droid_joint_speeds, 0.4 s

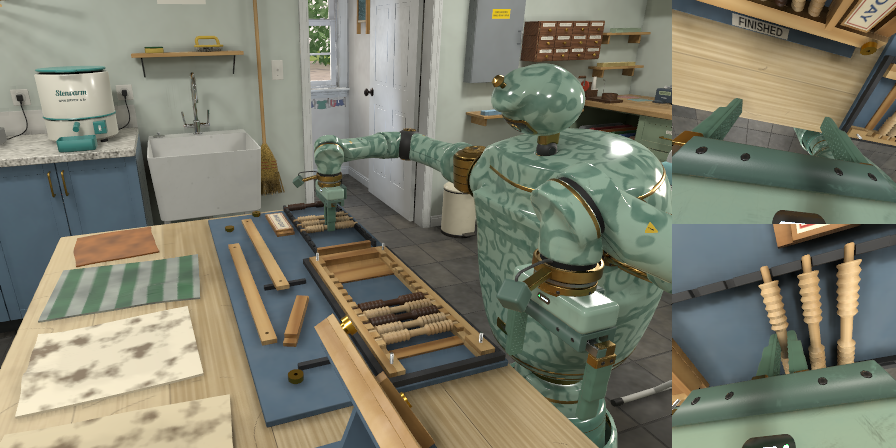R joints 97 91 -80 114 -127 115 -15, 404 -473 912, 0 -1 -100, 0 -100 1, 11. L joints 126 76 -87 115 163 -142 98, 415 378 1040, 0 0 -100, 0 -100 0, 110. Torso joints 222. Base. Camera 803 748 1420, -30 -88 -37, -94 33 -1

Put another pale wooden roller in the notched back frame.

[0.10, -0.03, 0.16, -0.01, -0.11, 0.37, -0.17, 1.00, 0.00, 0.00, 0.00, 0.00, 0.00, 0.00, 0.00, 0.00, 0.000, 0.000, 0.000, 0.000]
